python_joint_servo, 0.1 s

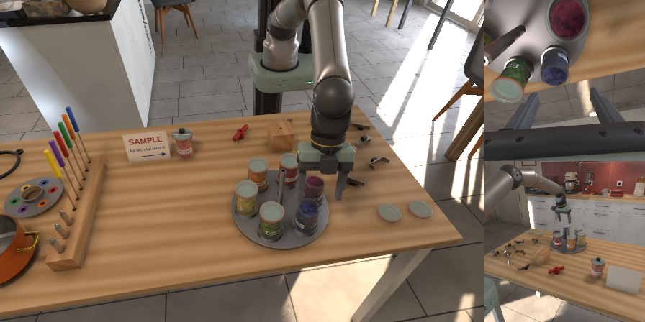R joints 1 55 -13 56 13 53 -3, 779 -95 146, 28 -5 -96, 17 99 0, 75. Torso joints 514. Base. Camera 1168 -326 667, -71 10 -70, 15 99 -2
arm.servo_j([0.014, 0.964, -0.235, 0.983, 0.219, 0.923, -0.058])
arm.gripper.move(0.075)
torso.move(0.514)
base.move(0.000, 0.000, 0.000)

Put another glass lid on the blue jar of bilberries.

arm.servo_j([-0.063, 0.965, -0.242, 0.981, 0.209, 0.950, 0.022])
